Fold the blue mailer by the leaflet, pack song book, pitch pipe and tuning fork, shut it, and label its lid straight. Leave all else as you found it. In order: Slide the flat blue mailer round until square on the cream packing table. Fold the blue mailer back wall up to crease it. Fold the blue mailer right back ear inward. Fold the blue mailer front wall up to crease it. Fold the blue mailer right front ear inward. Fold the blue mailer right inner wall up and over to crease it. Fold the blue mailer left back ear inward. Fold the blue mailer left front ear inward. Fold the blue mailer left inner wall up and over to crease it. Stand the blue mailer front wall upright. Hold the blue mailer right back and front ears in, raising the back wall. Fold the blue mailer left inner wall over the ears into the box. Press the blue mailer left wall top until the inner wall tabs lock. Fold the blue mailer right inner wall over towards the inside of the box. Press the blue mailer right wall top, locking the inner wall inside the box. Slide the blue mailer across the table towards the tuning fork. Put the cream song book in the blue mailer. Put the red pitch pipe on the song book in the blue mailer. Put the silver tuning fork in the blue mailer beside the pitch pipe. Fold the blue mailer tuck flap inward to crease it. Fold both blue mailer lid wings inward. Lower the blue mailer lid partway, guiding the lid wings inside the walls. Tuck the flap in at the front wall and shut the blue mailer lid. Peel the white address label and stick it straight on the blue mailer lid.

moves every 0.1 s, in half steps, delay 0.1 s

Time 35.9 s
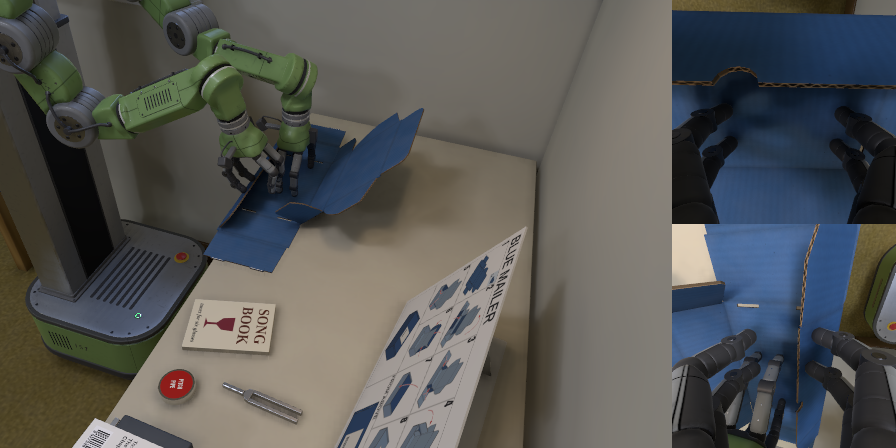C542 R474686484527596507407524528051t519467647i518534647m482528646r482467647e385653488 L492698508501600499529500596096t518556646i518443647m482444647r482557646e429633554

R425494520507500502500m500503501
R420508519i500498500m500504501 Lr500497501
R429520497507498502500m500504501 Li500502501
R443520469512498507500i500502500
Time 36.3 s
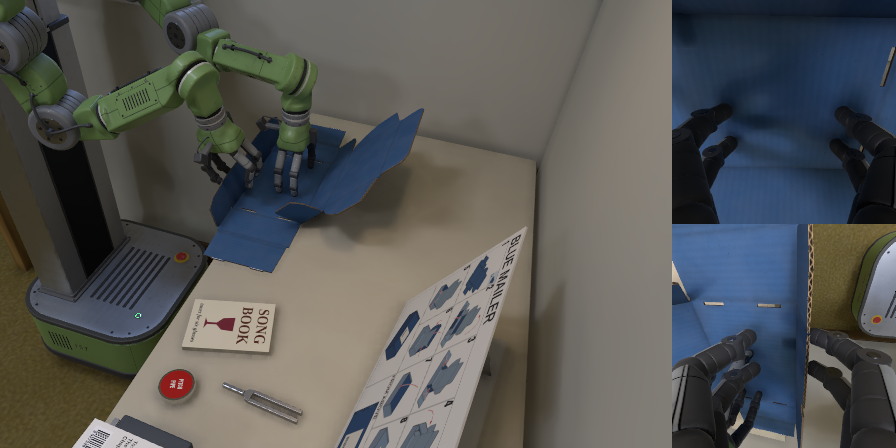C542 R460685488525596511407521529047t519467647i518529647m482531647r482467647e376655489 L492698508501600499529500596096t518556646i518443647m482444647r482557646e429633554

R457514441519498510500i500504500
R469508425523498509500
R476504417523498511500
R478502417523498511500
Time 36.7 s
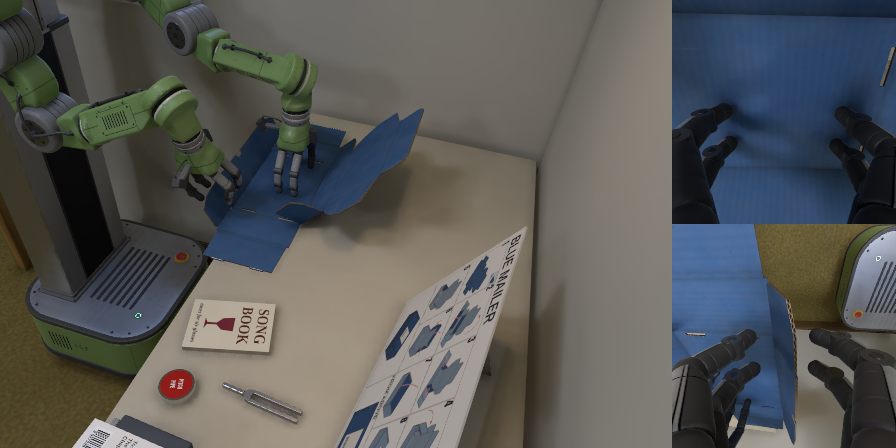C542 R451688476520595525405512530050t519467647i518532646m482532647r482467647e371656486 L492698508501600499529500596096t518556646i518443647m482444647r482556646e429633554

R478502417521498511500 Lr500497501
R477502423521498509500 Li500503501
R486500452
R494500483
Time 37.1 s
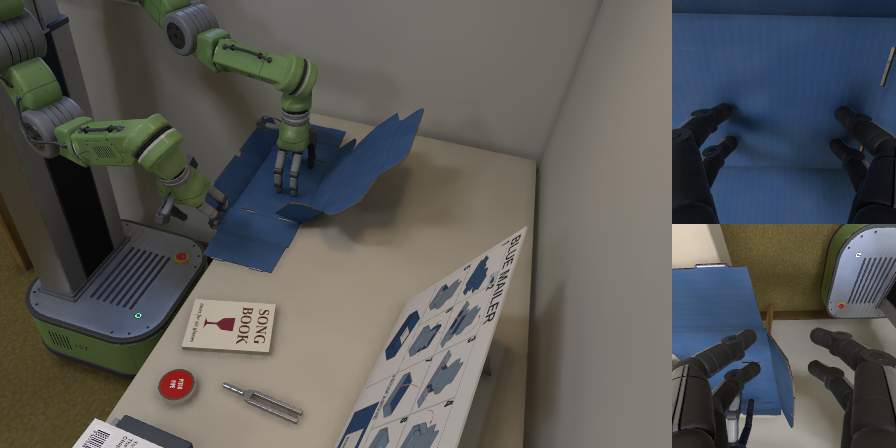C542 R447688461514591538405502530050t519467647i518533646m482533647r482467647e377653478 L492698508501600499529500596096t518556646i518443647m482444647r482557646e429633554

Lr500496501
hold
Li500503500
hold
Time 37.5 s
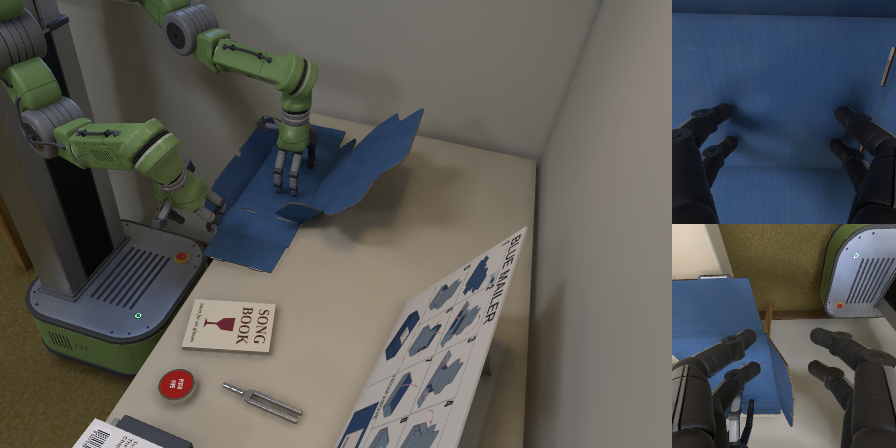C542 R446689459513591540404501529050t519467647i518533646m482533647r482467647e377653477 L492698508501600499529500596096t518556646i518443647m482444647r482556646e429633554

R500500502
R503500503500500502500 Lr500496501
hold
Li500504501
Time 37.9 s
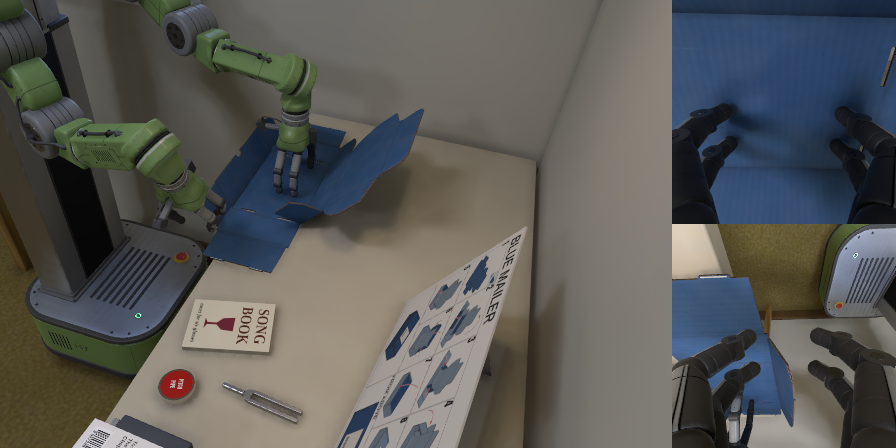C542 R446689459513591540404500530050t519467647i518533646m482533647r482467647e378653477 L492698508501600500529500596096t518556646i518443646m482444647r482557646e429634554

Lr500495501
hold
R515508511 Lm500501500
R542526527500498500500
R563522532
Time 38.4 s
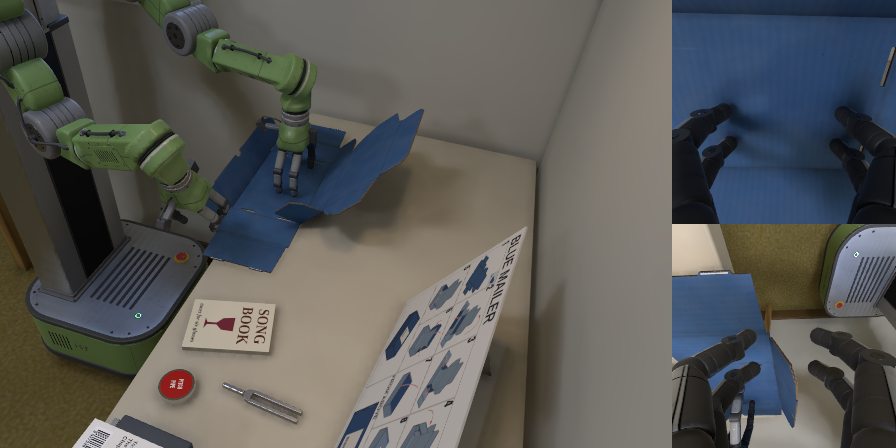C542 R448690460512591540404500529050t519467647i518533646m482533647r482467647e378653477 L492698508501600499529500596096t518556646i518443646m482444647r482556646e429634554

R573498519
R572474517500500498500 Li500505501
R565468531 Li500505502r500495502
R552476551
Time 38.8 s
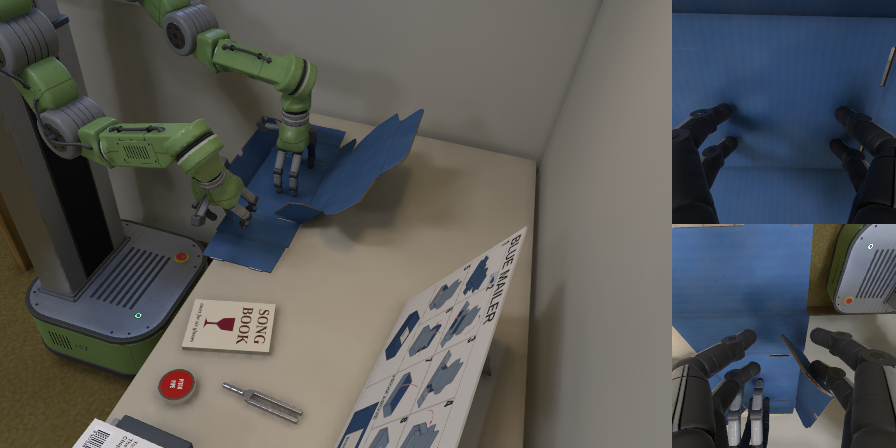C542 R461690464512591540404500528050t519467647i518533646m482534647r482467647e388650475 L492698508501600500529500596096t518556646i518443646m482444646r482557646e429634554

R537486569m500498499 Li500505502
R520496571 Lr500494501
R505506563
R497492530
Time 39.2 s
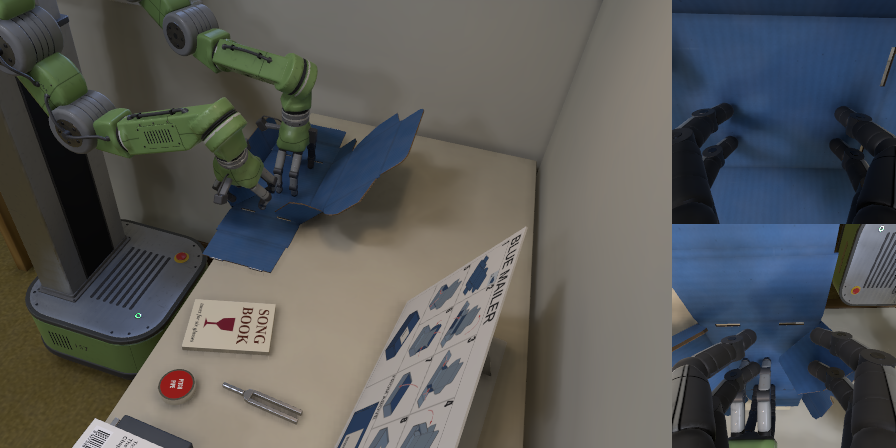C542 R470687478512591540404500528050t519467647i518533646m482532646r482467647e392649478 L492698508501600499529500596096t518556646i518444647m482444647r482556647e429633554

R497460486 Lr500494501
R493436454500504498500
R484434442495508497500m500501500 Li500506501
R468454438486518493500
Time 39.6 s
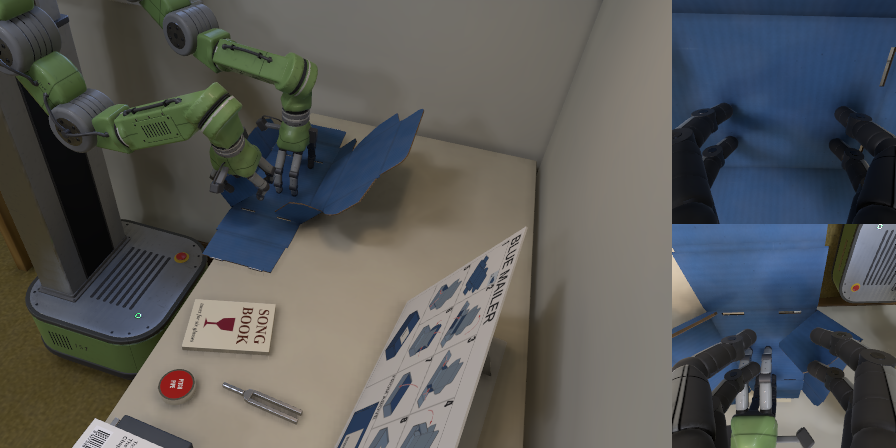C542 R468679474514591539405502530050t519467647i518533646m482532646r482467647e393648477 L492698508501600499529500596096t518556646i518443647m482444647r482556647e429633554

R452486431474530488500
R441510428469540483500 Li500506500r500494501
R437518427467542481500
R438520424467542481500
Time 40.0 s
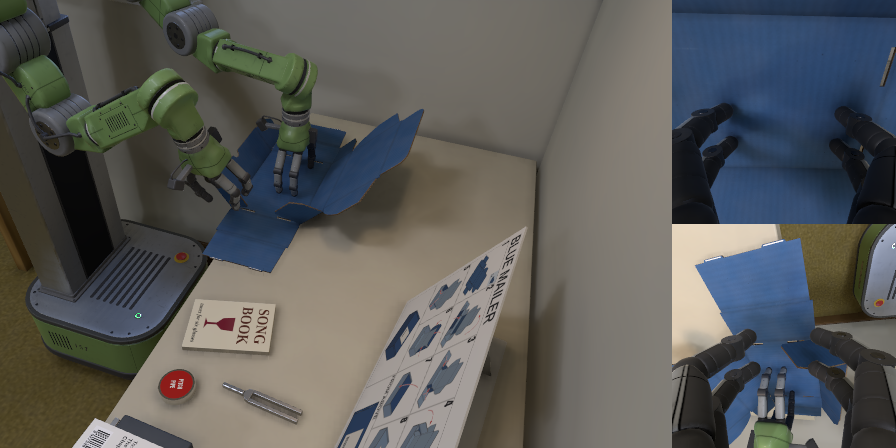C542 R460676461527594522413515546050t519467647i518533646m482533646r482467647e382652479 L492698508501600499529500596096t518556646i518444647m482444647r482556647e429633554

R438520424465544482500
R452514440471534484500 Lm500499500
R476506469484518492500 Li500506501r500493501
hold
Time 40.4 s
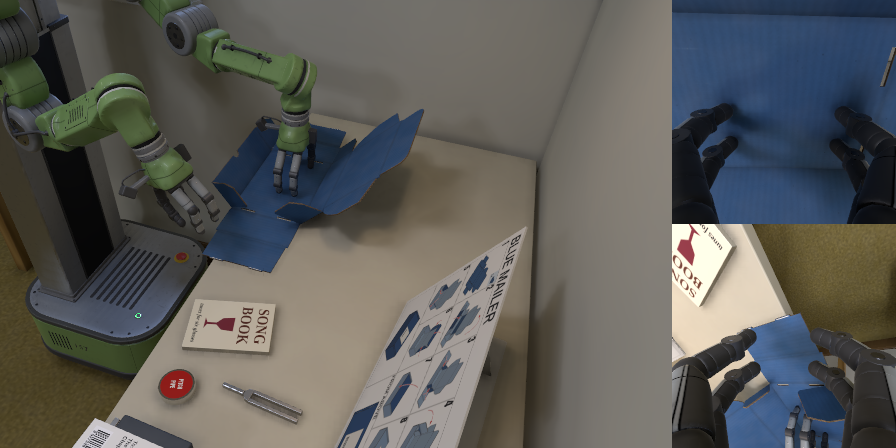C542 R448679445541591489433538564050t519467647i518533646m482533646r482467647e364657487 L492698508501600500529500596096t518556646i518444646m482444647r482557647e429633554

R500502502
hold
hold
R496542499492502485500 Lr500493501
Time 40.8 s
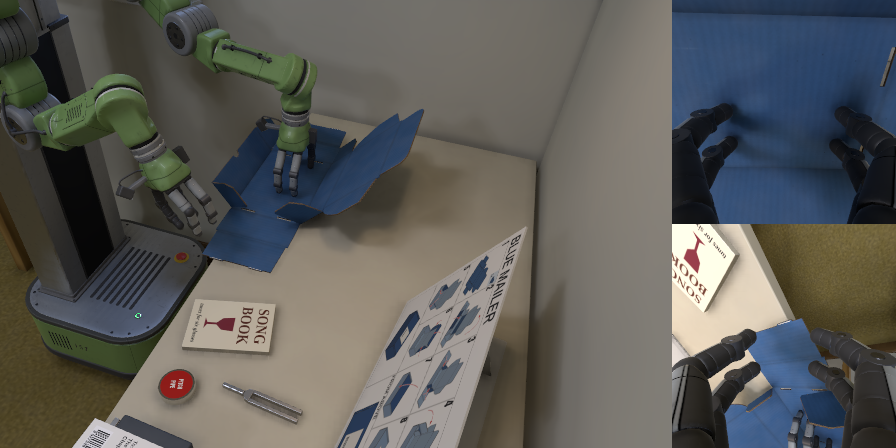C542 R447680445541590488434539564050t519467647i518533646m482533646r482467647e363657488 L492698508501600500529500596096t518556646i518444646m482444646r482556646e429633554

R491586496483506471500 Li500506502
R492600492480508468500
R503584489481506472500
R524562488487504481500
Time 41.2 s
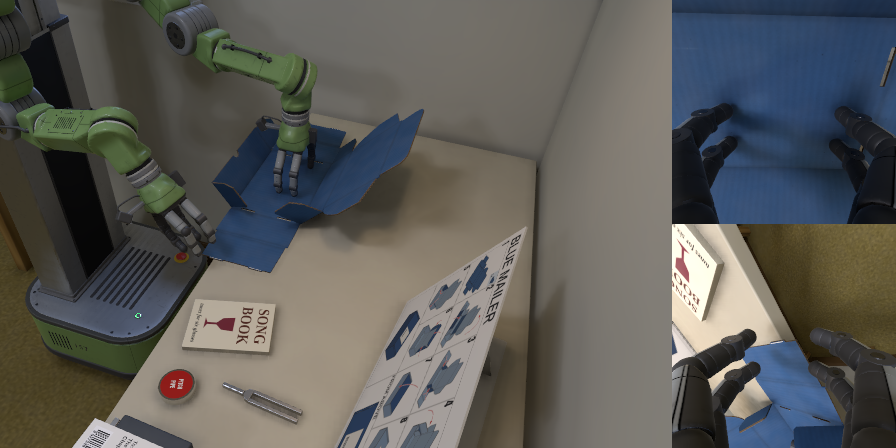C542 R447695443555581477444555562050t519467647i518533646m482533646r482467647e350657496 L492698508501600499529501596096t518556646i518444647m482444647r482556646e429633554

R540536488 Li500507501
R533494490507504494500
R511456495521510493500
R499432504533512492500 Lr500493502
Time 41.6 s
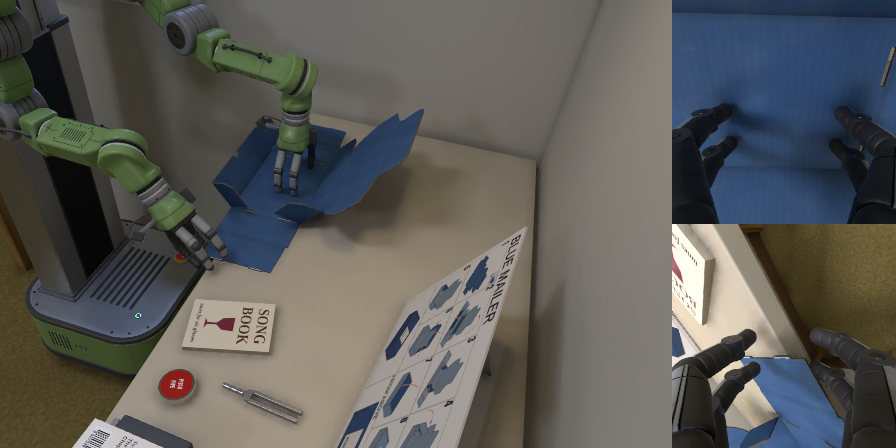C542 R453699441560576476450559563050t519467647i518533646m482533646r482467647e350657496 L492698508501600499529501596096t518556646i518444647m482444647r482556646e429633554

R501428512544512493500
R507430521553508497500m500500501
R511432528560506502500
R514448534562504516500m500498500
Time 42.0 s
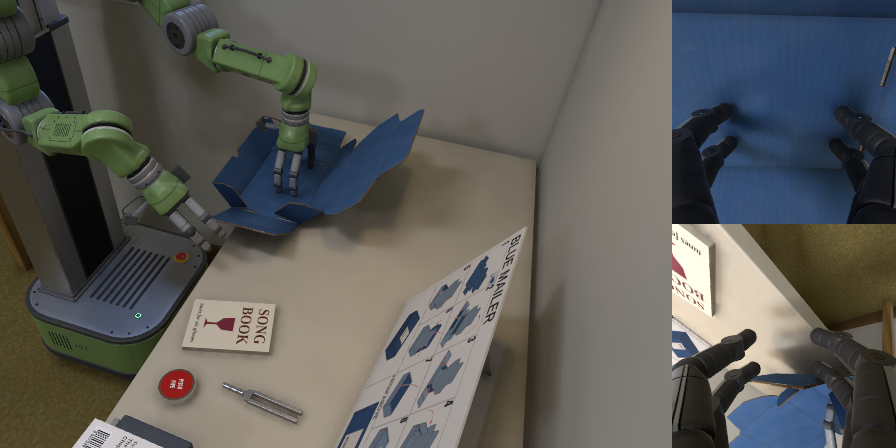C542 R454685444562578496458538583050t519467647i518533646m482535647r482467647e355658493 L492698508501600499529500596096t518556646i518444647m482444647r482556647e429633554

R515468535557502531500
R515480535554500542500
R515482537550500545500m500498500
R517480545534502537500
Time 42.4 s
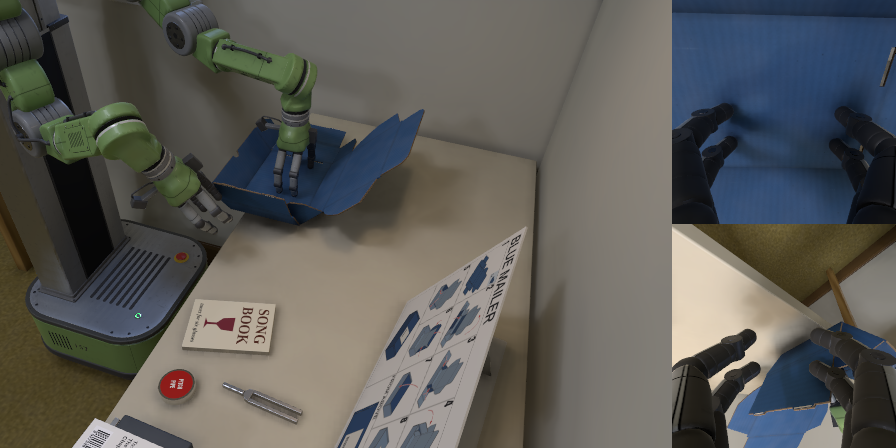C542 R456679452545585528457493590050t519467647i518533646m482533647r482467647e371656481 L492698508501600499529500596096t518556646i518444647m482444647r482556647e429633554

R519476559515504527500
R520474575497504519500 Lr500492501
R521476585481506513500
R522486591473506509500m500501500
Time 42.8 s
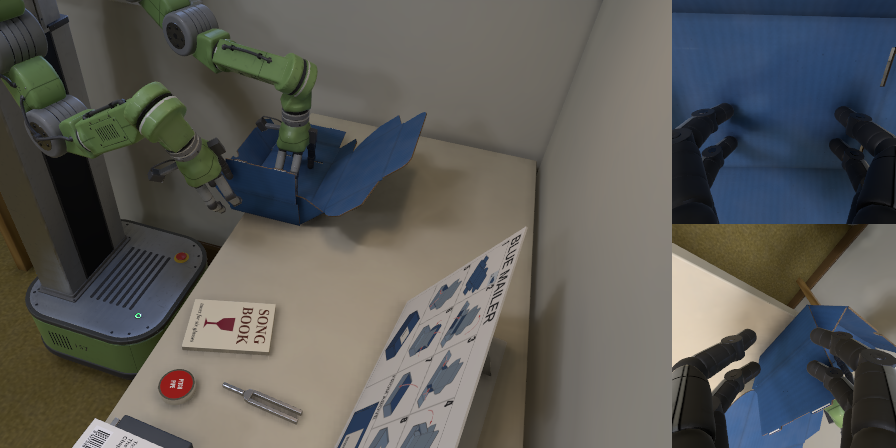C542 R460674464530589533462479590050t519467647i518533646m482531647r482467647e380652477 L492698508501600500529500596096t518556646i518444647m482444647r482556647e429633554

R522500591471506507500
R519510580475506508500m500502500
R516516564481504505500m500503500
R509514539490502502500
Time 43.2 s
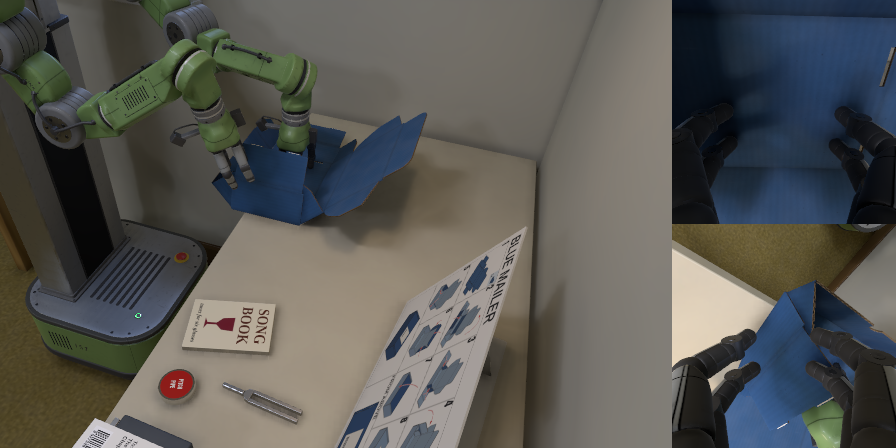C542 R464674481526596513468495595050t519467647i518533646m482529646r482467647e382652485 L492698508501600499529500596096t518556646i518444647m482444647r482556647e429633554

R504506516496500501500m500506501
R501502504m500507501
Rm500508501
Rm500509501
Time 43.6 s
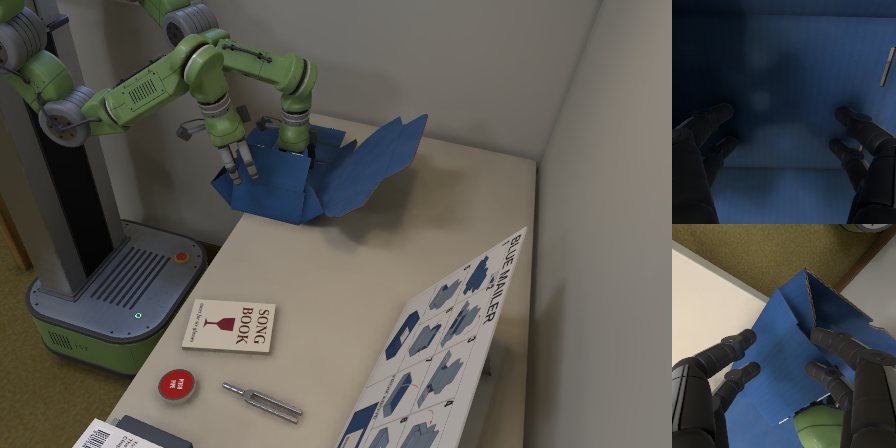C542 R465676484525596510468498595050t519467647i518533646m482529646r482467647e383652487 L492698508501600499529500596096t518556646i518444647m482444647r482556647e429633554

R495488487498498500500t500495500i500506500m500515501r500494500
R489470462496496501500t500489500i500511500m500523501r500489500 Li500508501
R487452448490496502500t500485500i500516500m500529499r500484500 Lr500493501
R488442449486496503500t500483500i500517500m500531497r500483500
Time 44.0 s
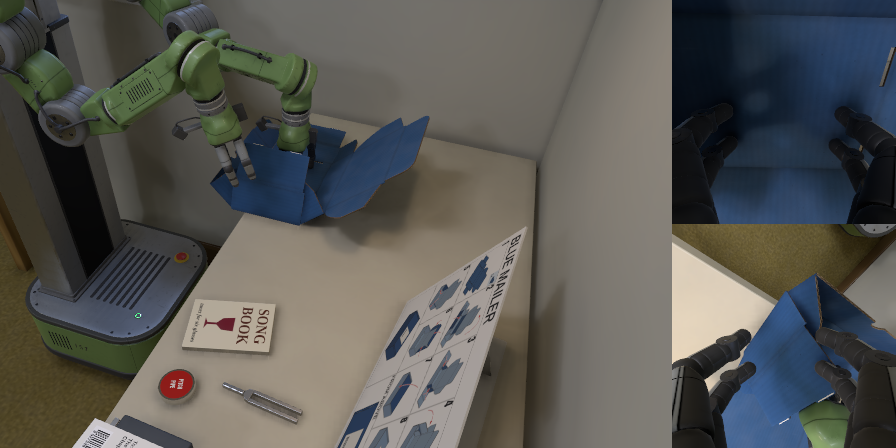C542 R464672479525596509467500594065t519459647i518540647m482544647r482460647e383651486 L492698508501600499529500596096t518556646i518444647m482444647r482556647e429633554

R491436461481494505500i500513500m500525496r500487500
R491434473477494506500m500516496
R504446493482506509500m500498500r500497499 L497504513
R537478524495536514500m500487503 L503470528
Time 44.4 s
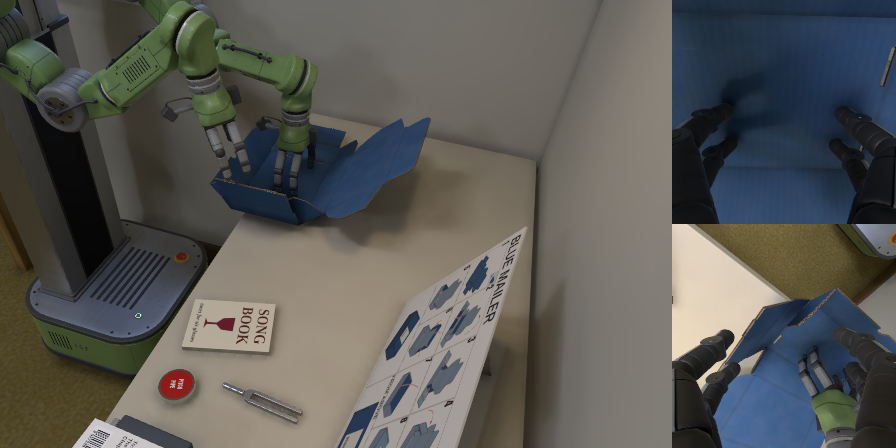C542 R461659471521598497463511592094t519445647i518555647m482572643r482445647e385642485 L492698508501600499529500596095t518556646i518444647m482444647r482556647e429633554

R568508549508562517500m500486504 L510438543
R579522561513574518500m500490502 L518424557498502499500i500498499r500503499
R575530562513572518500 L515436568497514497500i500494499r500506499
R566542558512560514500 L513456571494540493500i500494499
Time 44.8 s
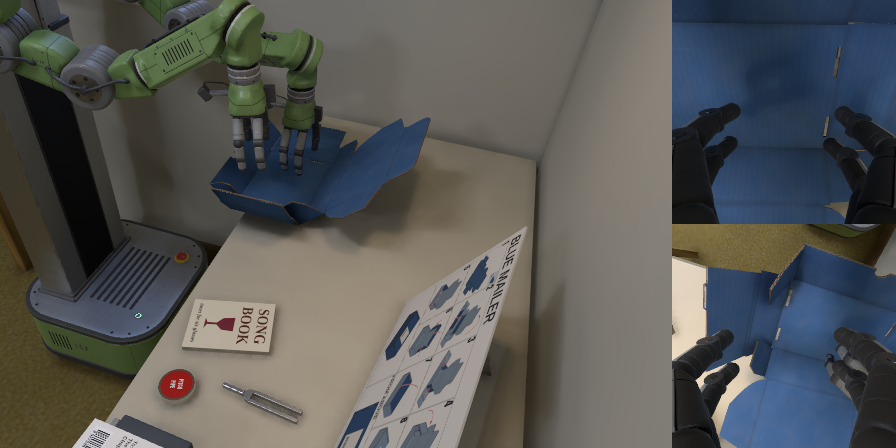C542 R475661480506600496504504600095t519445647i518555647m482557647r482444646e398630488 L495687518501600499531501595090t518556646i518449647m482444647r482551647e429633558

R554558553508542506500 L511474569491564488500
R544576547504520501500 L511486571488572486500i500498500
R534576537 L511490571486572487500
R517546520 L513492571486574487500
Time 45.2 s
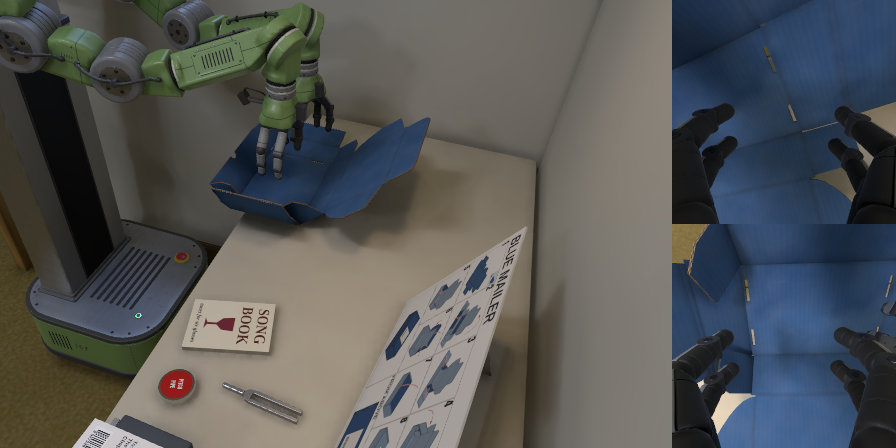C542 R486674491499600500529501596095t519445647i518556647m482556647r482444646e410627490 L498682532507599489568503573095t518556646i518445647m482444647r482555647e425636568

L513492571488574484500
R498500500 L513494569488572484500
L522496563488572486500
L537504549491568488500
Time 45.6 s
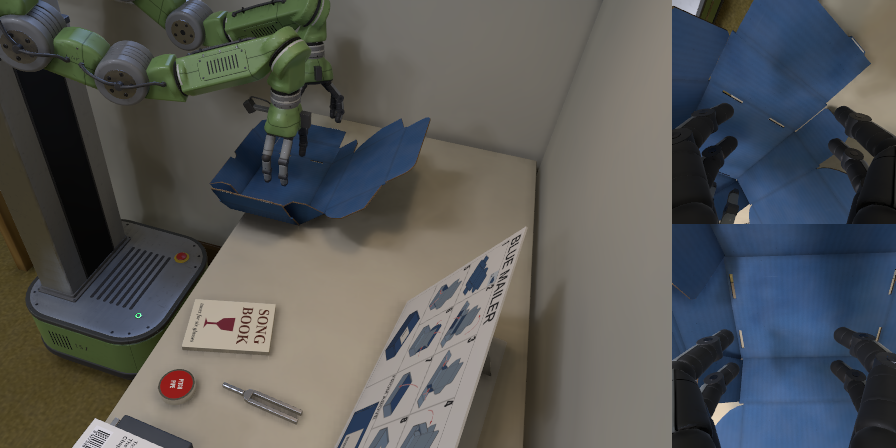C542 R487678492500600500528500596095t519445647i518556647m482556647r482444646e411629491 L502680546507597475596500529095t518556646i518444647m482444647r482555647e424640576

L557514531493560489500
Re498460500 L576526508496550493500e542488504
L590532488499540494500
L594534481499538496500
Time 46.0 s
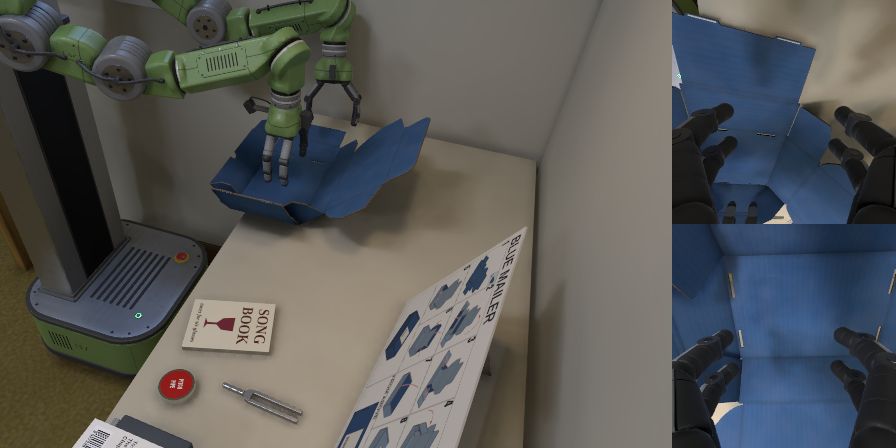C542 R488678492500600500528500596095t519445647i518556647m482556647r482444646e411627491 L512684551502595469600495492095t518556646i518444647m482444647r482555647e435637579

L580528482501530496500
L543514490501516496500
hold
hold
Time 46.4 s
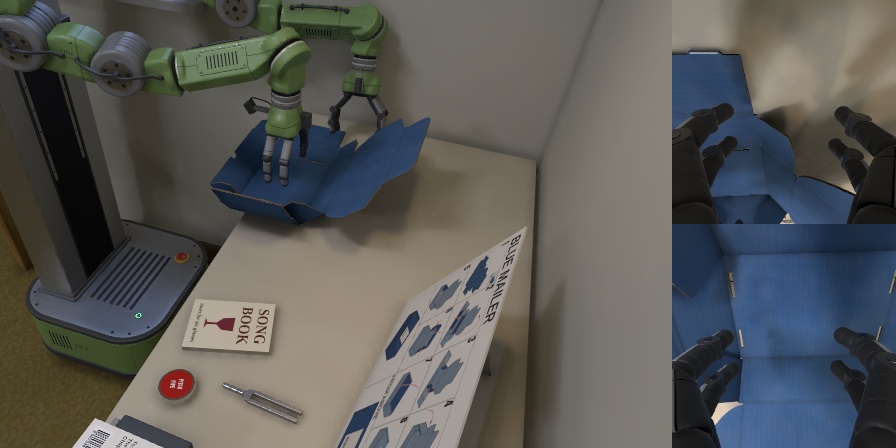C542 R488678492500600500528500596095t519445647i518556647m482556647r482444646e410625491 L528690548496595468596494471095t518556646i518444647m482444647r482555647e453624577

L494498499
hold
hold
R499500496 L501500496
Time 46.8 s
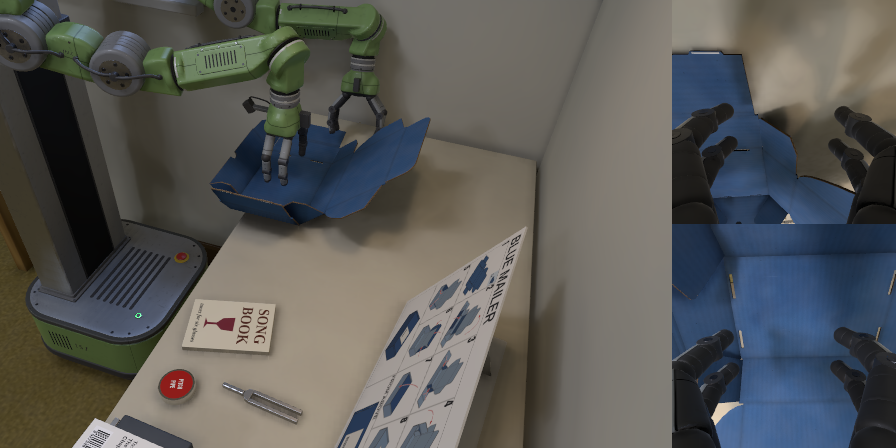C542 R487678492500600500528500596095t519445647i518556647m482556647r482444646e410625491 L528690548497595468596493471095t518556646i518444647m482444647r482555647e453625577

R497500495
hold
hold
hold
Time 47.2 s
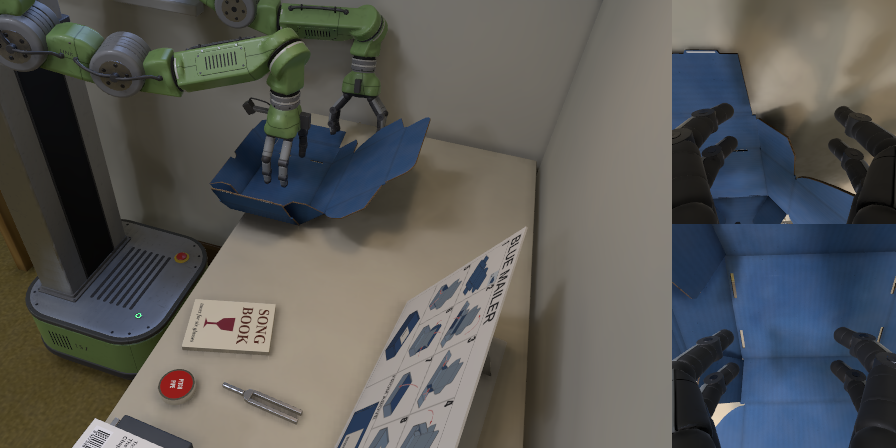C542 R487678492500600500528500596095t519445647i518556647m482556647r482444646e410625491 L528690547497595468596493471095t518556646i518444647m482444647r482555647e453624577

R499526502e504518501 L496500499t500498500i500501500m500501500r500499500e500516498
R499556504 L493504498t500493500i500507500m500507500r500493500e498518499
R497572503 L491506496t500488500i500512500m500512500r500488500e497510497
R500564500 L494502493i500512500m500512500r500488500
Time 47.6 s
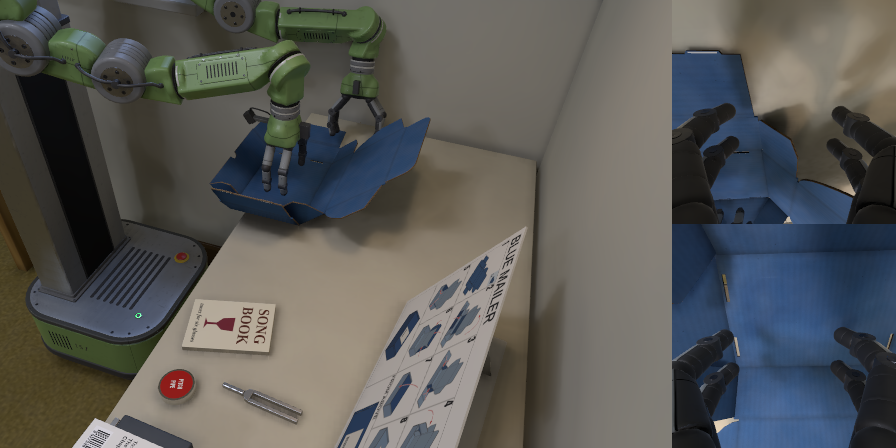C542 R487686492500600500528500596095t519445647i518556647m482556647r482444646e410628491 L528691547498595468596493472087t518551646i518448647m482448646r482552647e452627577

R496560499 L490508494t500494500i500512500m500512500r500488500
R498546499 L491504496t500497500i500512500m500512500r500488500
R498534499 L491504498t500496500i500505500m500506500r500495500
R498526499 L493504496t500494500i500505500m500505500r500495500
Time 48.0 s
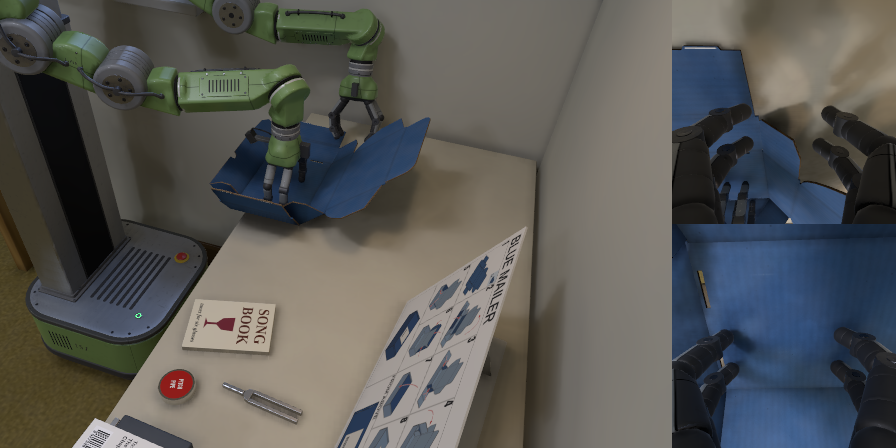C542 R487696492500600500528500596095t519445647i518556647m482556647r482444646e410632491 L527692546497595468596493472066t518543646i518461647m482461647r482538647e452628576

R496516499 L493506496i500504500m500504500r500497500
R496516499 L493508496t500495500
L495510495t500495500i500502500
Rt499500499 L492508494t500494499i500509498m500509498r500491498
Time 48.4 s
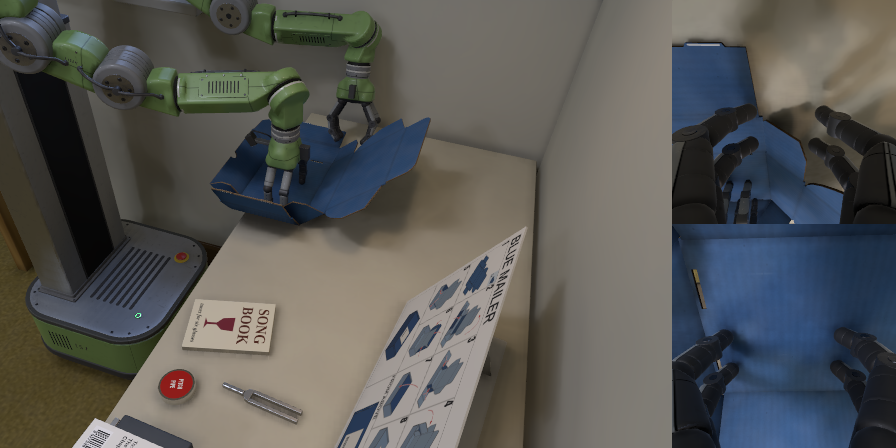C542 R488698492501600500528500596095t519444647i518555646m482556646r482444646e410632491 L525693545498595468596493471053t518536646i518467647m482466647r482534647e451629576

Ri500501501r500500501 L471504493498500499500t500499500i500501500m500501500r500499500
L448498490493500498500t500500501i500498500
L440482490489502498500t500501501i500496501m500496501
L445466487485502497500r500502500
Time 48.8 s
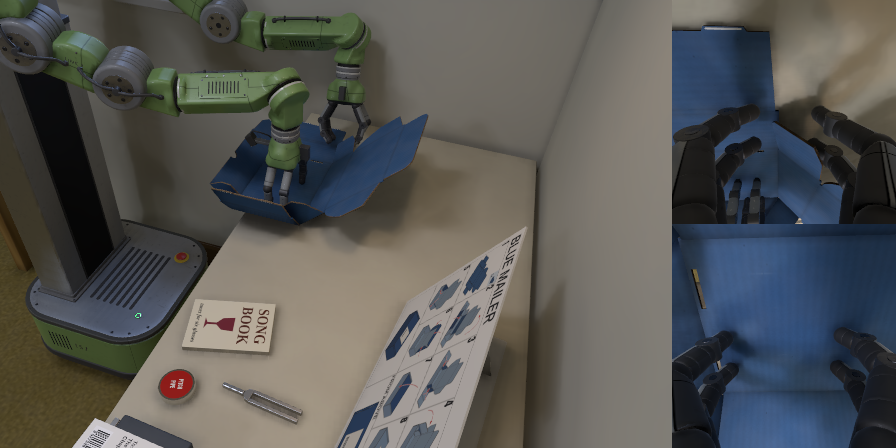C542 R488698492501600500528500596095t518444646i518555646m482556646r482444646e410632491 L518694544499594465596491472049t518533647i518468646m482469646r482533647e444635577

Rt501500501 L453464475485502497500
Ri500502501 L457470459487502497500
Rr500501501 L466480445491502496500r500499500
L472492437495502495500r500499500
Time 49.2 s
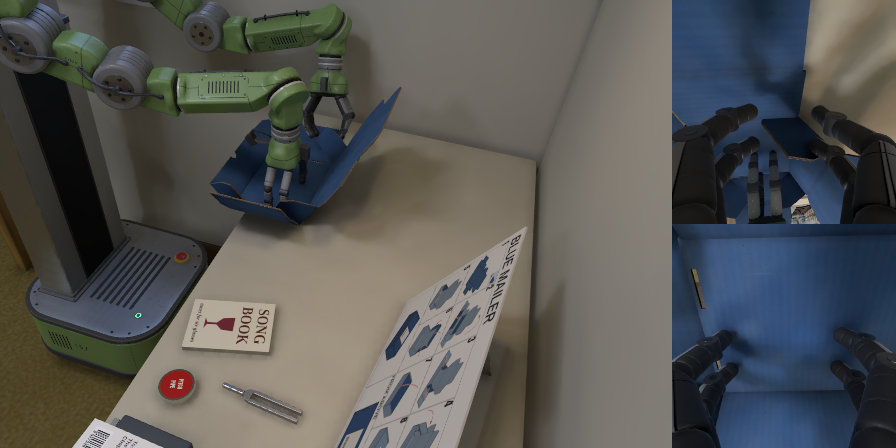C542 R488698492501600500528499596095t519444647i518555647m482556646r482443646e410632491 L509687538501590457595486472050t518533647i518467647m482467647r482534647e434641578

Ri500503500 L485502440497502495500r500498500
L493504454497502495500
L502476493498500499500
L502446533500500502500
